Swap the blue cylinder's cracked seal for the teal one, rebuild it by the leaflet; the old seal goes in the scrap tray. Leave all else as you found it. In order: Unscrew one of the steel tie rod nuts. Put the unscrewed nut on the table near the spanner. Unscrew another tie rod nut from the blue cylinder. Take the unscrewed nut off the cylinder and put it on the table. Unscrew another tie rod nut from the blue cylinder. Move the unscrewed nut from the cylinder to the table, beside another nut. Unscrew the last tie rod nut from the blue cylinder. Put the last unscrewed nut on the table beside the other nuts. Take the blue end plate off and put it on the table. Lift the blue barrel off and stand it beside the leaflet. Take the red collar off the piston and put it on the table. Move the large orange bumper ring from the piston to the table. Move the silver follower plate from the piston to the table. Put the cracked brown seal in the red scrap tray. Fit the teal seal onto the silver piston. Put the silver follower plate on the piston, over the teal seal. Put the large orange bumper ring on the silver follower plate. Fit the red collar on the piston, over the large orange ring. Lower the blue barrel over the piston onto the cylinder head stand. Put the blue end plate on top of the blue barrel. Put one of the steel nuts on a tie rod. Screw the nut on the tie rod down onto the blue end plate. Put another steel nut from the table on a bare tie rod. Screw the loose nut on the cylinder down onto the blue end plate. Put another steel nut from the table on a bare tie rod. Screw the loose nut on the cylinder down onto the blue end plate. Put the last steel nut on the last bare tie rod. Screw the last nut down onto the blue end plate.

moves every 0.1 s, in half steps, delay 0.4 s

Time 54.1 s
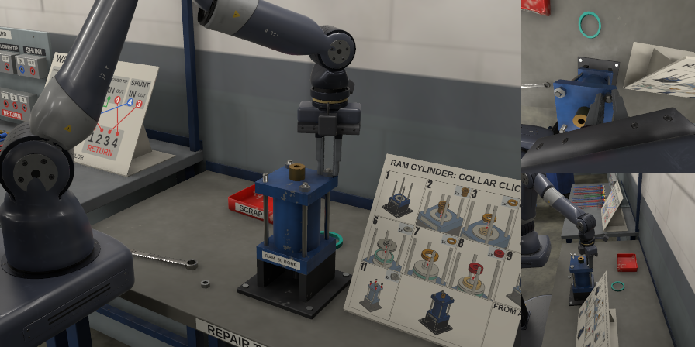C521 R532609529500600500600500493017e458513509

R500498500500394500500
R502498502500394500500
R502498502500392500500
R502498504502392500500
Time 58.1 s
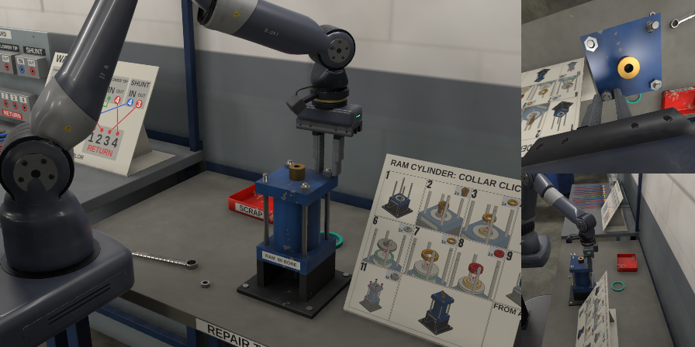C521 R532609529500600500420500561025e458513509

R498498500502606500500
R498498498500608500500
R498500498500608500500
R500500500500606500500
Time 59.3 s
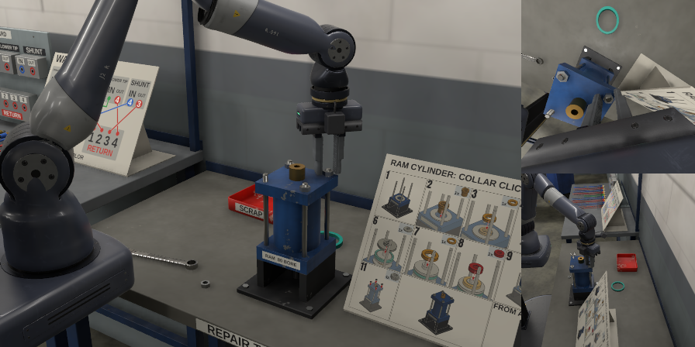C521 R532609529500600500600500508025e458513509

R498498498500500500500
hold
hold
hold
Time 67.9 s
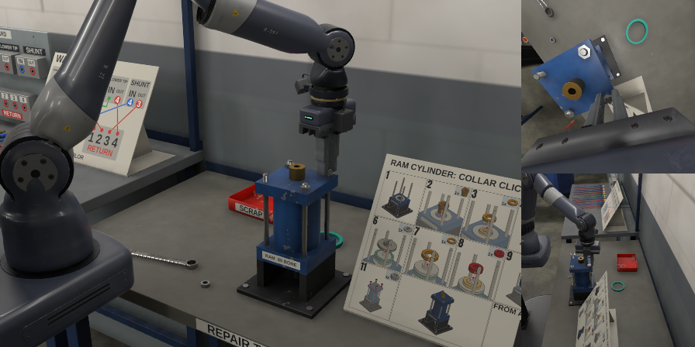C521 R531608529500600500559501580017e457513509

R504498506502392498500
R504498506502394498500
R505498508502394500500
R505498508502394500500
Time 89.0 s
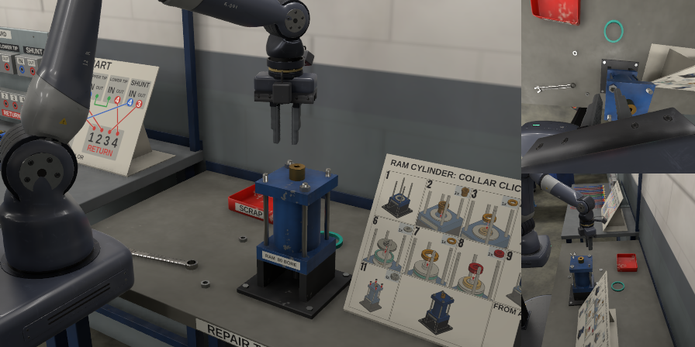C521 R513598542500600500597500474025e441505511

R500536498500512500500
R498532498
R498524498
R500512500
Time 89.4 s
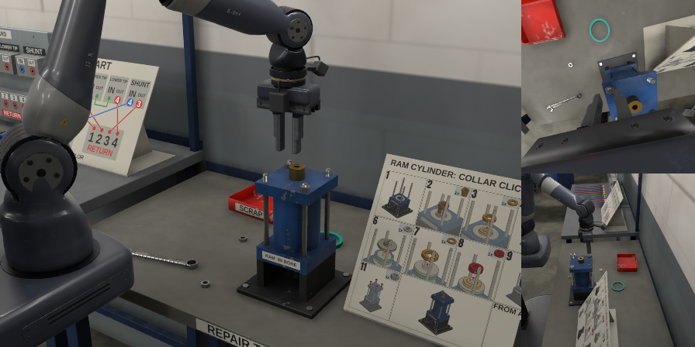C521 R514603541500600500584500446025e444506511

R500504500500500500484
hold
hold
hold
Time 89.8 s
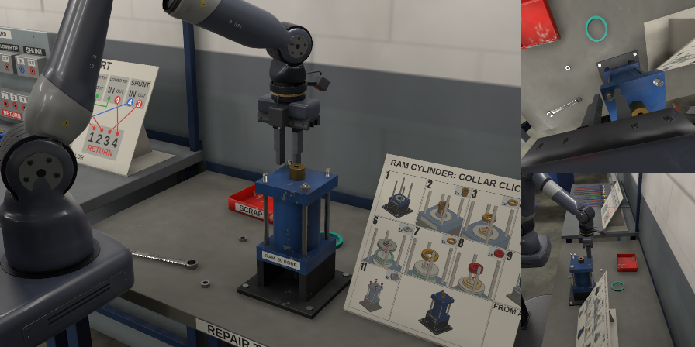C521 R514609541500600500583500444025e446507512

hold
hold
hold
hold
hold
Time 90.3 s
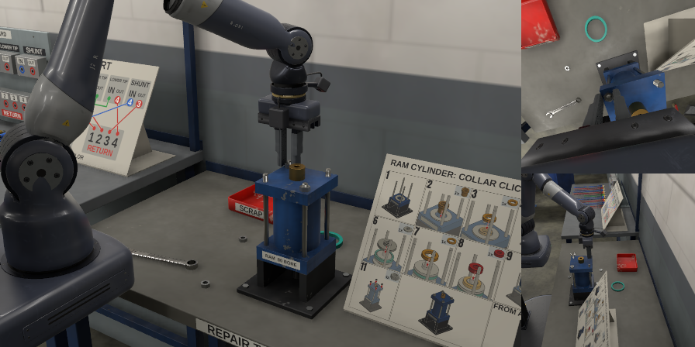C521 R515609540500600500583500444017e447507512

hold
R494498502
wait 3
R494498502500456500500
R494498502500412500500
R494498502500394502500
R494498502500394502500
R494498502500394500500
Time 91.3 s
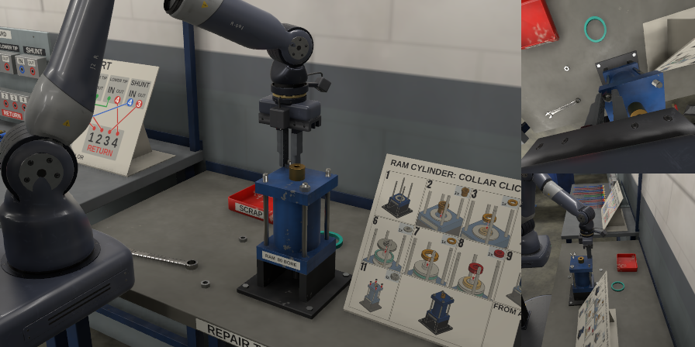C521 R515609540500600500585500447016e447507512

R494498502500392500500
R494498502500392502500
R494498502500392502500
R494498502500392502500
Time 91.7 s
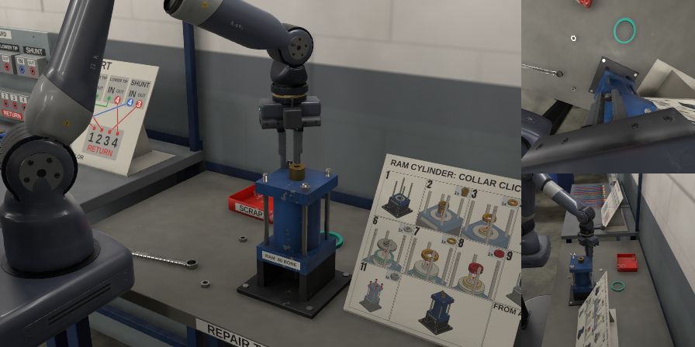C521 R515609540501600500598499521016e447507512

R494498502500394502500
R494498502500394502500
R494498502500392500500
R494498502500392500500
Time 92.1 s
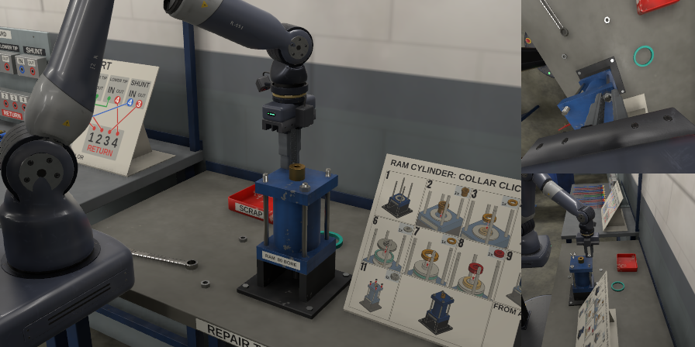C521 R515609540501600500553500585016e447507512

R494498502498392502500
R494498502498394502500
R494498502500394500500
R494498502500394500500
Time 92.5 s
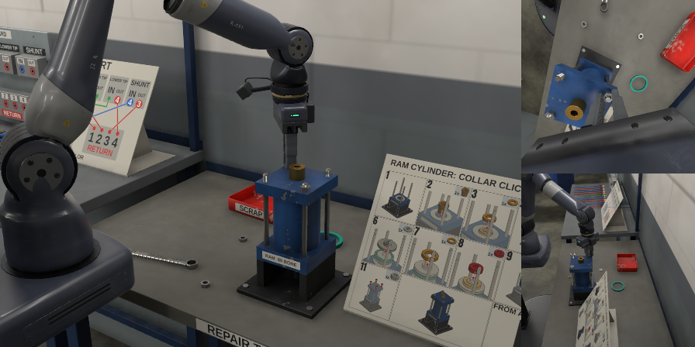C521 R515609540501600500476500597016e447507512

R494498502500392500500
R494498502500394502500
R494498502500394502500
R494498502500394500500
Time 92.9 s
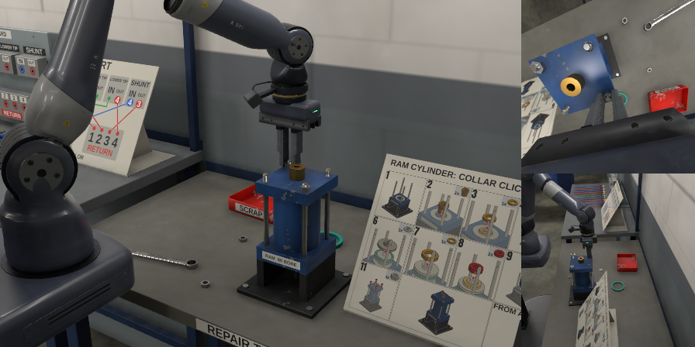C521 R515609540501600500414501551016e447507512

R494498502500392500500
R494498502500394502500
R494498502500392502500
R494498502500392500500
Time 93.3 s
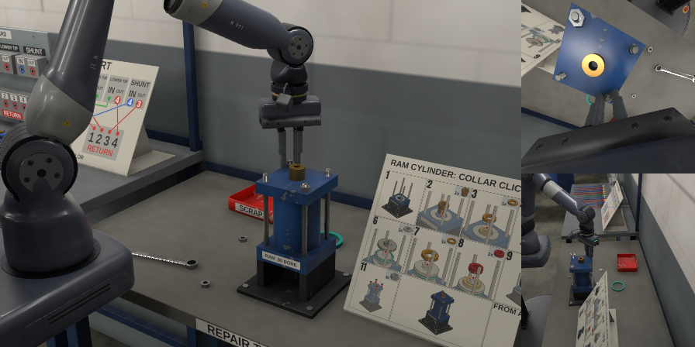C521 R515609540501600500403501475016e447507512

R494498502500392500500
R494498502500394502500
R494498502500400502510
R494498502500438502508
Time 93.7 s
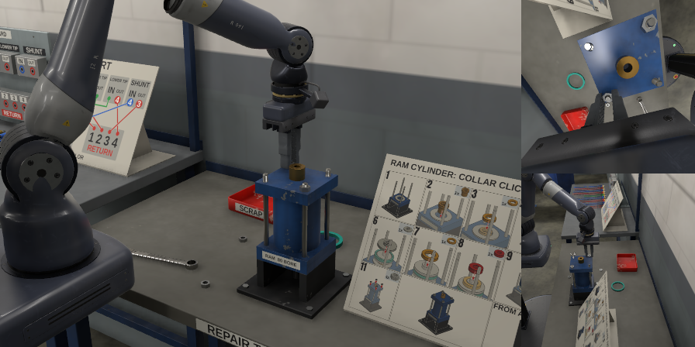C521 R515609540501600500450500413016e447507512

R494498502500476500500
hold
R500498498500508500500
R500500498500546500500
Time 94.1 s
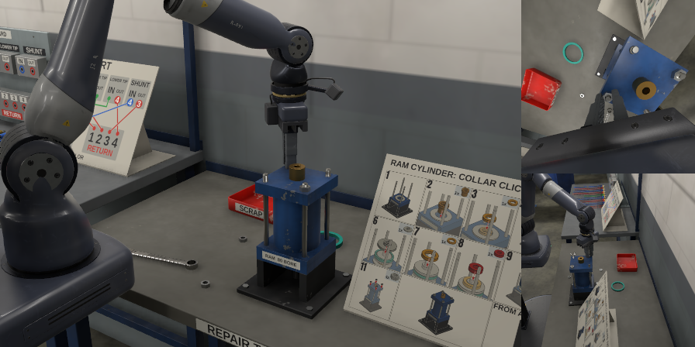C521 R514609541500600500521500402021e446507512

R500500498500584500500
R500500500502604500500
R500498500502608500500
R498498498500606500500
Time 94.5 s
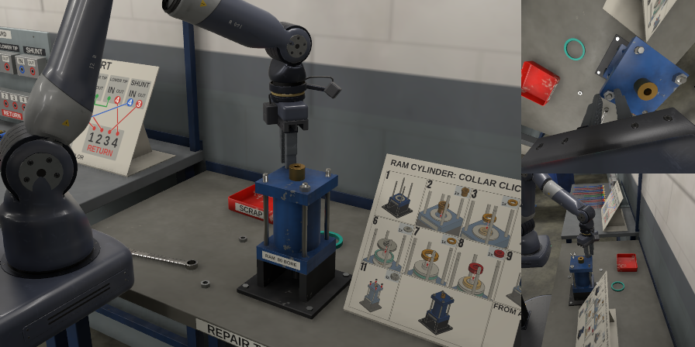C521 R514609541500600500519500402024e446507512

R498498498500606502500
R500500500500606502500
R500500500500608500500
R498500498500606500500
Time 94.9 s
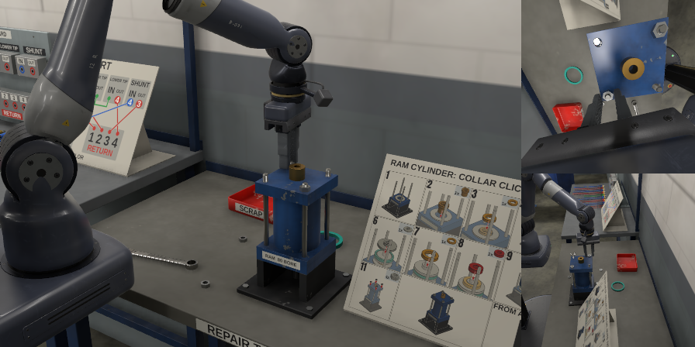C521 R514609541500600500446500416024e446507512

R498498498500608500500
R500498498500608500500
R498498498500608500500
R498500500500606500500
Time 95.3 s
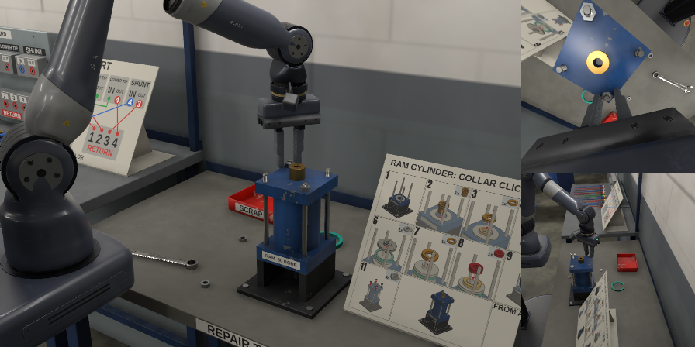C521 R514609541500600500402500481024e446507512

R500500500500606500500
R500500500500608500500
R498500498502606500500
R498498498502608500500
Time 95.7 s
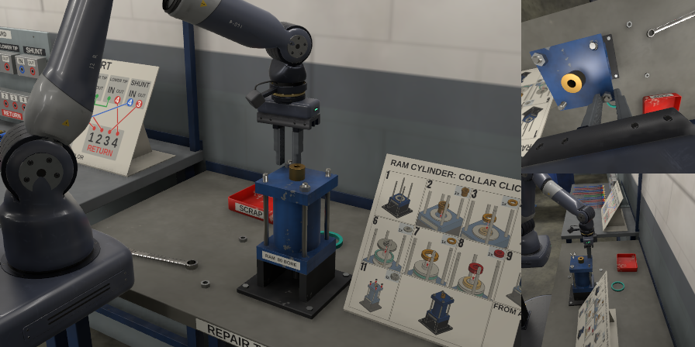C521 R514609541500600500418500558024e446507512

R500498498500606500500
R500500500500608500500
R500500500500608500500
R498498500500608500500
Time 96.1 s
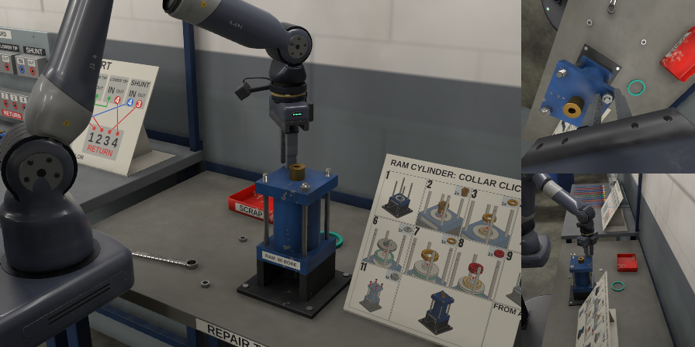C521 R514609541500600500485500599024e446507512

R498498500502608500500
R500500498502606500500
R500500498500608500500
R500500500500608500500
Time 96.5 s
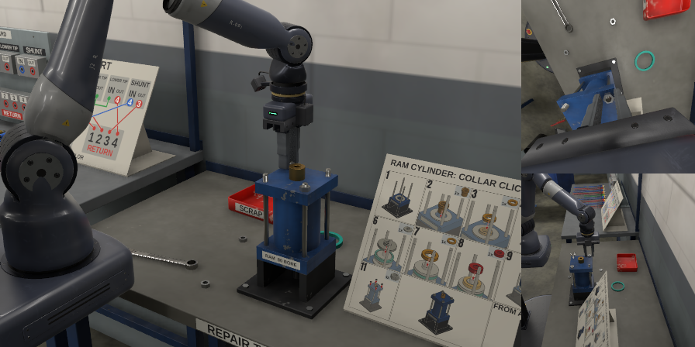C521 R514609541500600500561500579024e446507512

R498498500500600500500
R498498498500562500500
R498498498500522500500
hold
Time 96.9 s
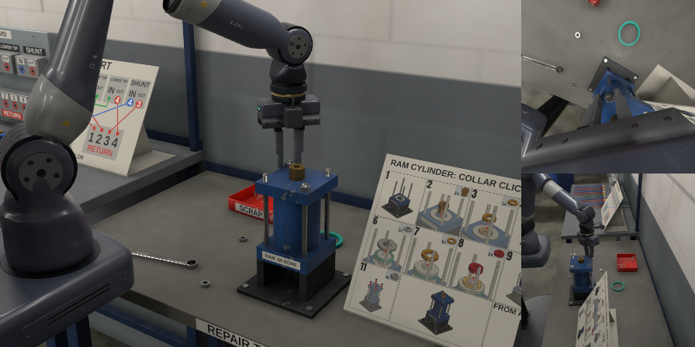C521 R514609541500600500599500511024e446507512

hold
hold
R498500498500500500488
hold
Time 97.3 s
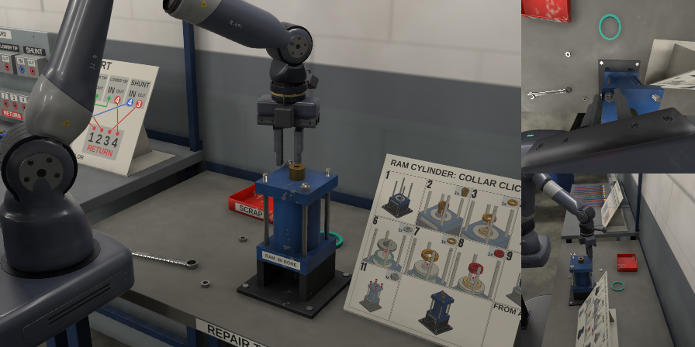C521 R514609541500600500596500473025e446507512

hold
R494500500
R494500500500476502500
R494500500500432502493
R494500500500402502504
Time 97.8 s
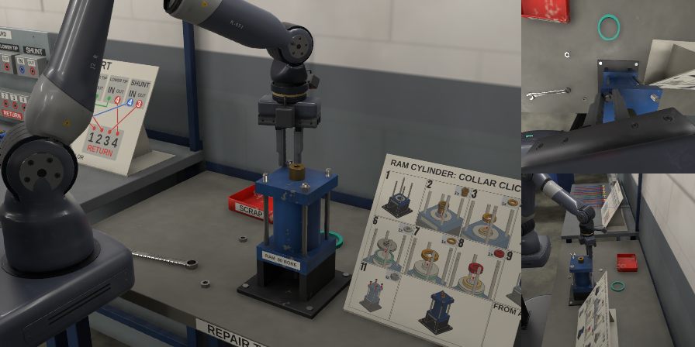C521 R515609541501600500596499473019e446507512

R494500500500394500500
R494500500500392500500
R494500500500390502500
R494500500498392502500
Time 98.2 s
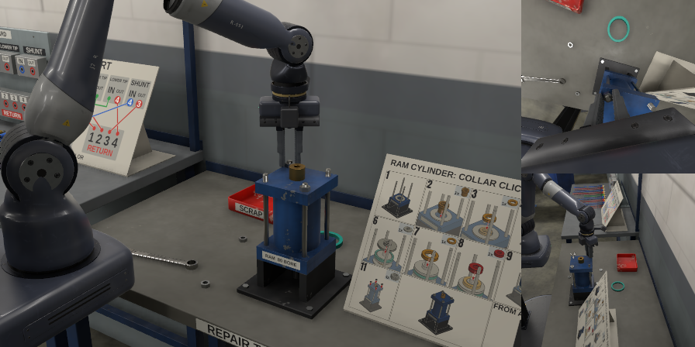C521 R515609541501600500600499506019e446507512

R496500500498394502500
R496500500500392502500
R496500500500390502500
R496500502500390500500
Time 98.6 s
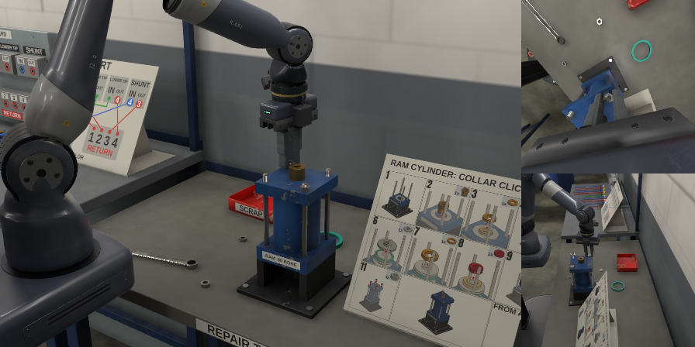C521 R514609540501600500566499576019e446507512

R496500502500392500500
R496500502500390500500
R496500502500392502500
R496500502500394502500
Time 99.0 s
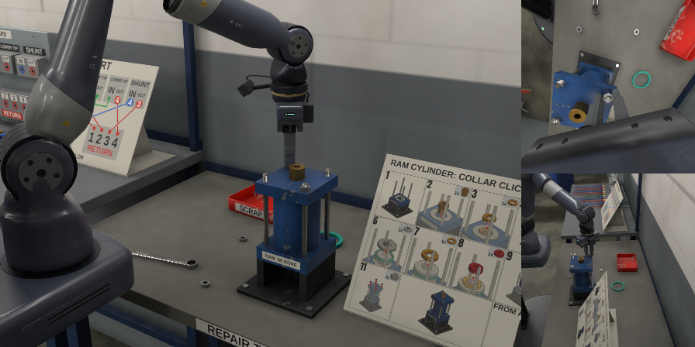C521 R514609540500600500491500600019e446507512

R496500502500392500500
R496500504500392500500
R494500504500392502500
R494498504500390502500
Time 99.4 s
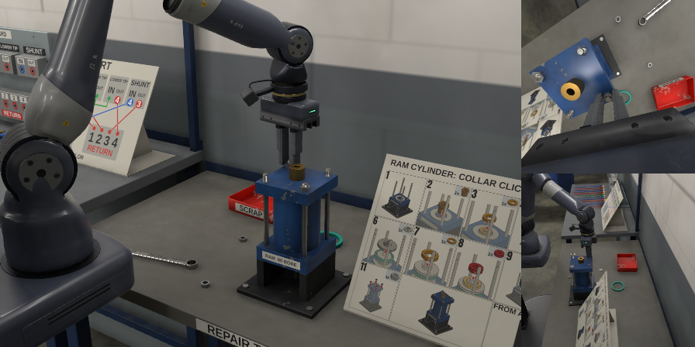C521 R514609540500600500422500563019e446507512

R494500502500392500500
R494500498500392500505
R496500500500392502500
R496500500500392502500
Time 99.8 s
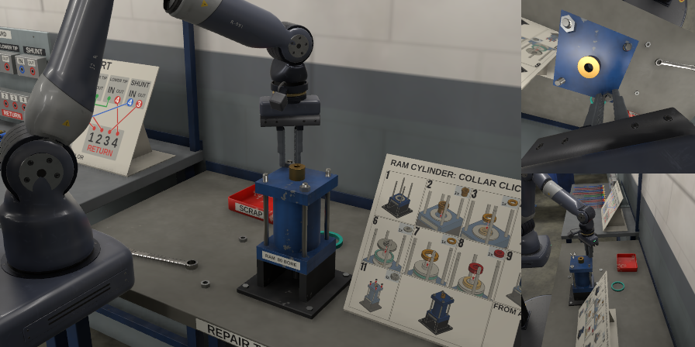C521 R515609541500600500401500487018e446507512

R496500500500392500500
R496500500500392500500
R496500500500392500500
R498500502500416500510
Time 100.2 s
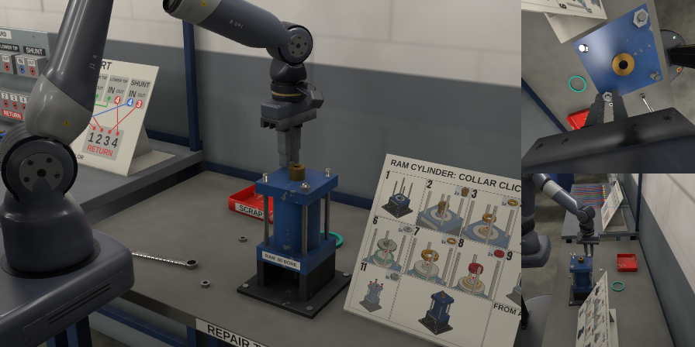C521 R514608541500600500441500419017e446507512

R498500502500458502508
hold
hold
R498498498500524500500
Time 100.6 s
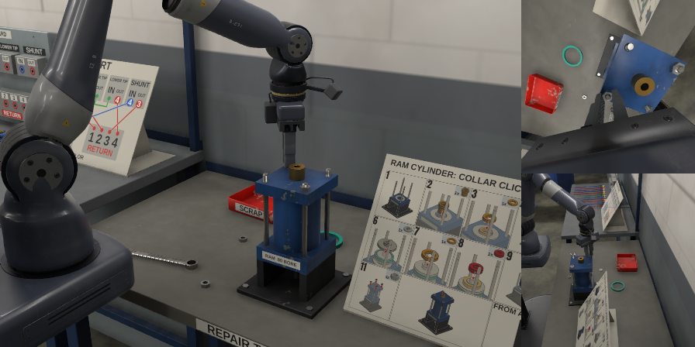C521 R514608540501600500515500401017e446507512

R498498498500568500500
R500498500500596500500
R500500500500606500500
R500500500500606500500
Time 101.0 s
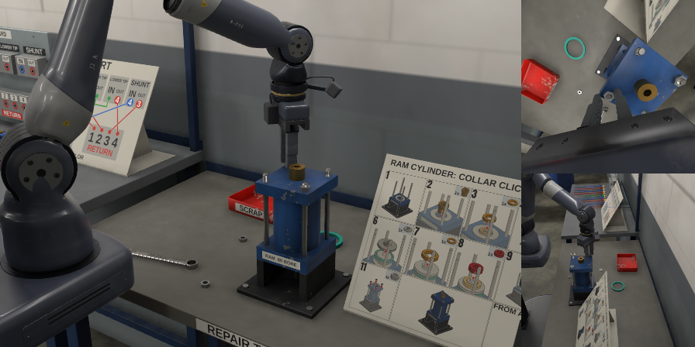C521 R514609541500600500523500403025e446507512

R498500498500608500500
R498498498500606500500
R500498498500606500500
R500500500500606500500
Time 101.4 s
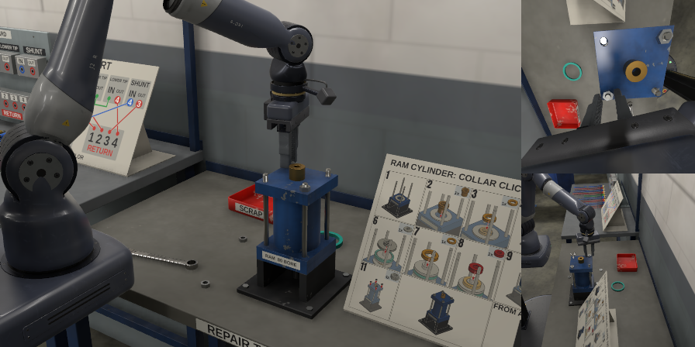C521 R514609541500600500454500411025e446507512

R500500500500608500500
R498500500500608500500
R498498498500606500500
R500498498500608500500
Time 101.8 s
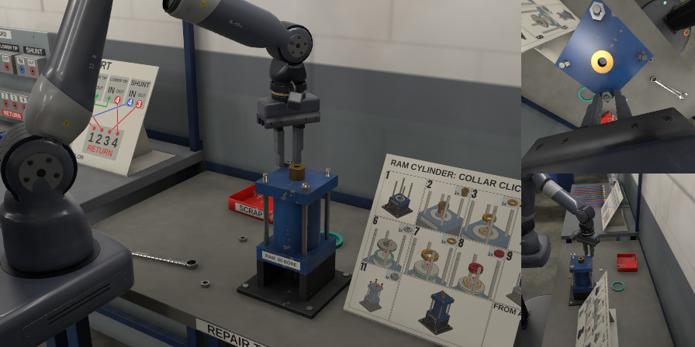C521 R514608541500600500404500471025e446507512

R500500498500606500500
R498500500500606500500
R498498500500604500500
R500498500502606500500
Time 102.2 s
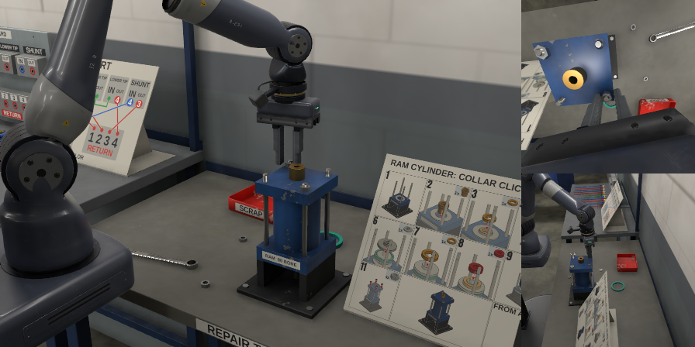C521 R514608541500600500413500550025e446507512

R500500498502608500500
R500500498500608500500
R500500500500606500500
R498498500500606500500
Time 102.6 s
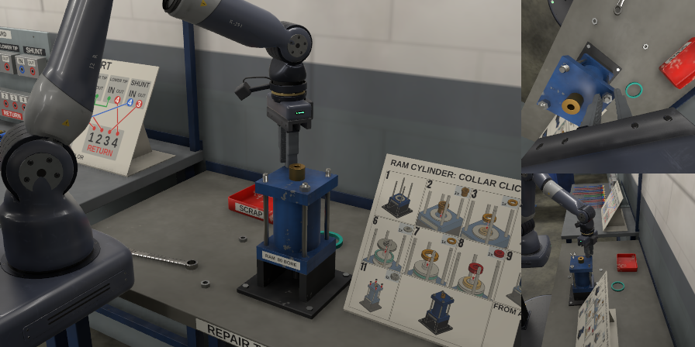C521 R514608541500600500475500597025e446507512

R498498498500608500500
R500500498500606500500
R500500500500606500500
R500498500502608500500
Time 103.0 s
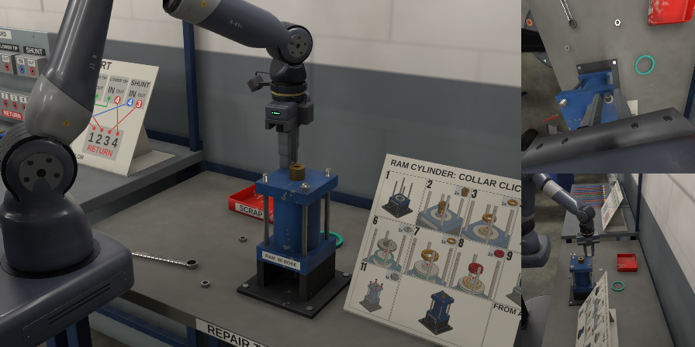C521 R514609541500600500553500585025e446507512

R498498498502608500500
R498500498500582500500
R500500500500538500500
R500500500500510500500
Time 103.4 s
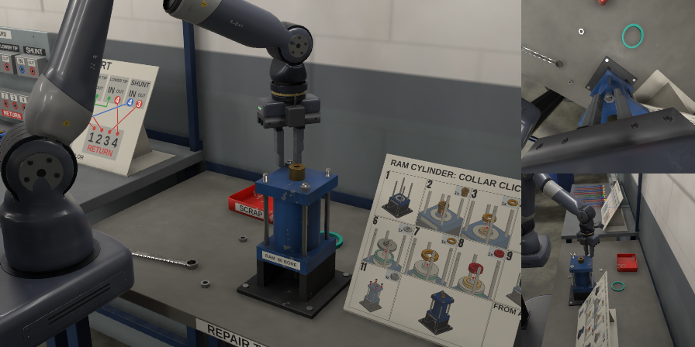C521 R514609541500600500598500521025e446507512

hold
hold
hold
R498498498500500500487
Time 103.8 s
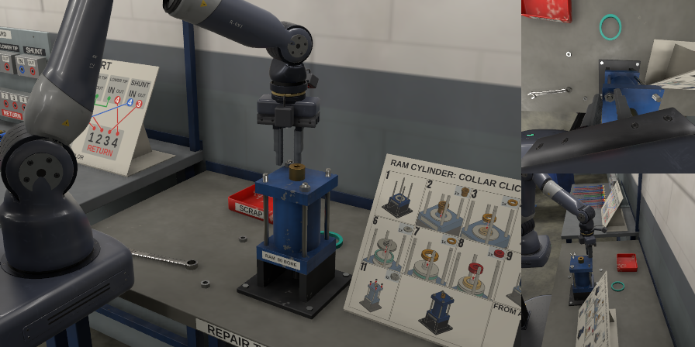C521 R514609541500600500596500473025e446507512

hold
hold
R494500500
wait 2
R494500500500476500500
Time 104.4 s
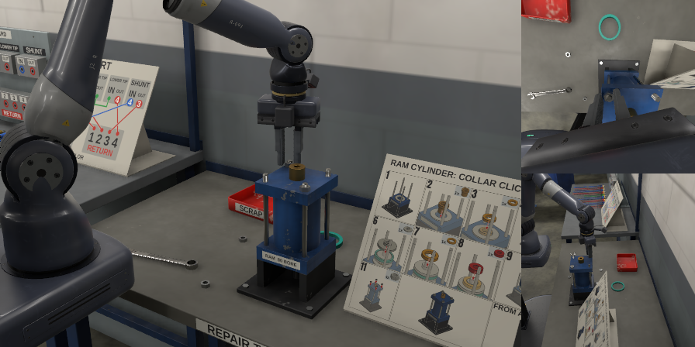C521 R515608541501600500596500473017e446507512

R494500500500432500500
R494500500500402502500
R494500500498394502500
R494500500498394500500
R494500500500392502500
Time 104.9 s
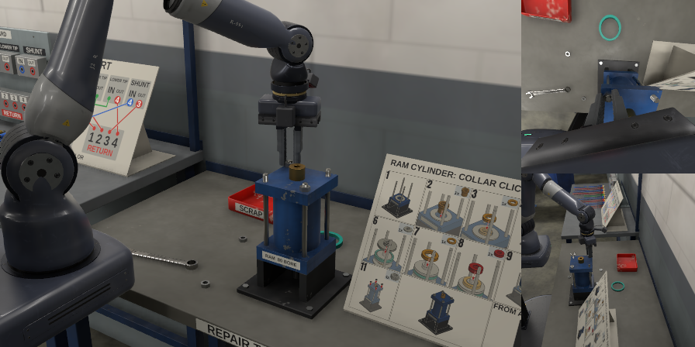C521 R515608541501600500598499480017e446507512

R496500500500390502500
R496500500500390502500
R496500500500390500500
R496500500500392500500
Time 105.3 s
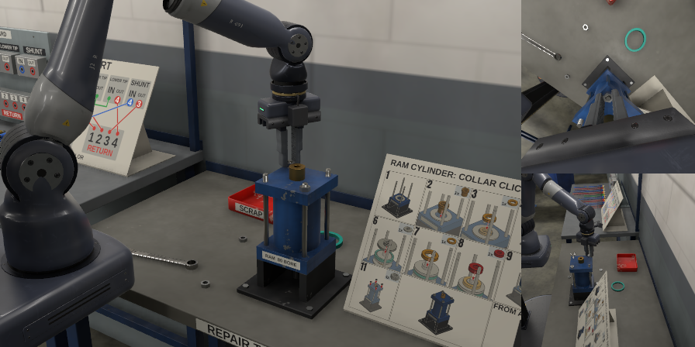C521 R514608541501600500585499552017e446507512

R496500502500392502500
R496500502500392502500
R496500502500390500500
R496500502500392500500
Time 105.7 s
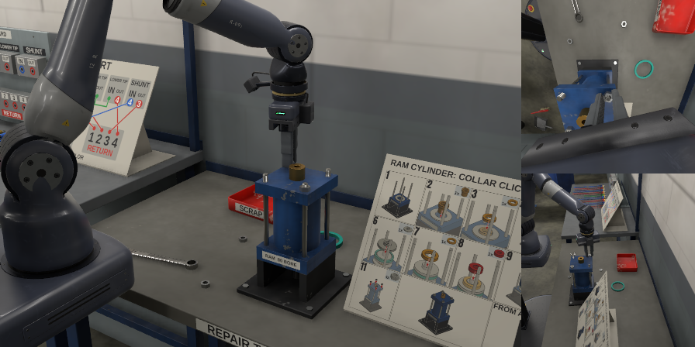C521 R514608540501600500521500598017e446507512

R496500502500390500500
R496500502500390500500
R496500504500392500500
R494500504500392500500
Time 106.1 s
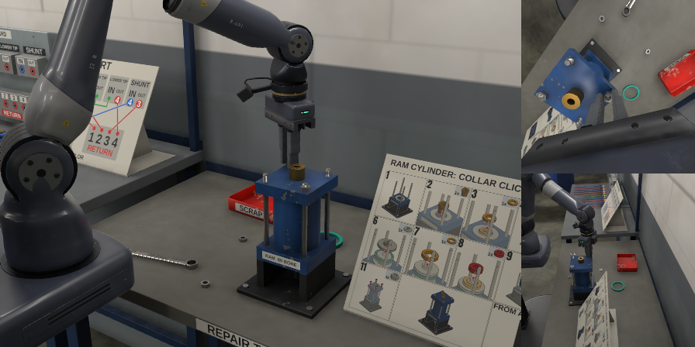C521 R514608540500600500444500583017e446507512

R494500504500392502500
R494500504500392502500
R494500504500390502500
R494500504500390502500
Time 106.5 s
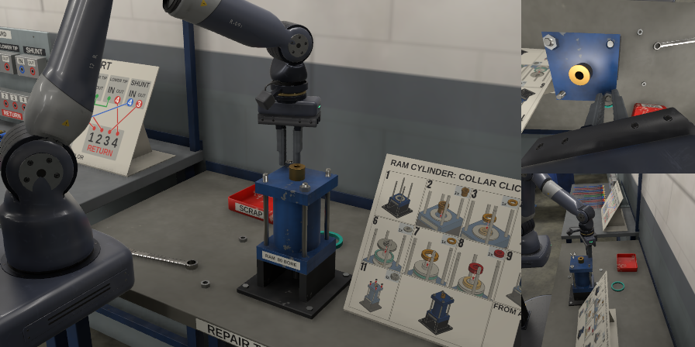C521 R515608540501600500401501517017e446507512

R494500502500390502500
R492500503500392502500
R492500503500392500500
R492500503500392502500
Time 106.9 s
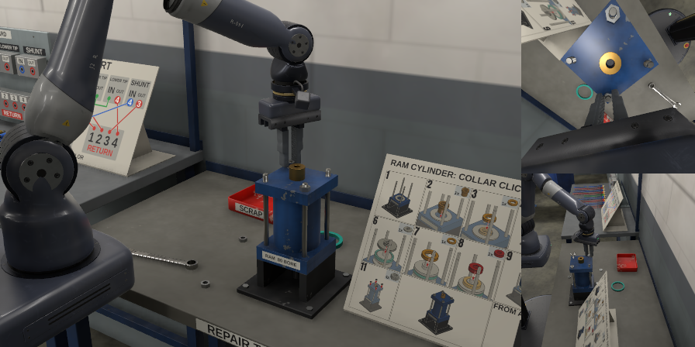C521 R515608540501600500419500441017e446507512

R492500503500416502510
R492500503500456502508
hold
hold
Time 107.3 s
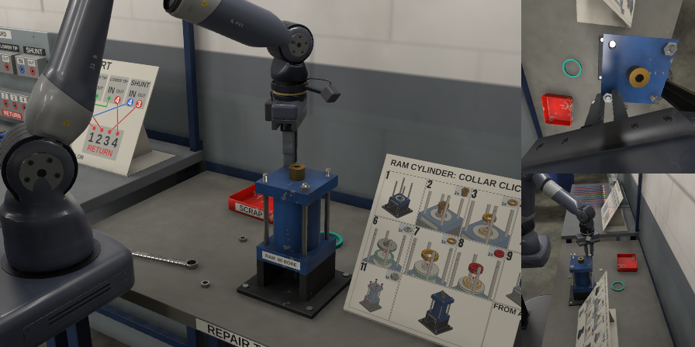C521 R515608540501600499487500401017e446507512

R500498498502524500500
R500498498502568500500
R500500498500596500500
R500500500500604502500
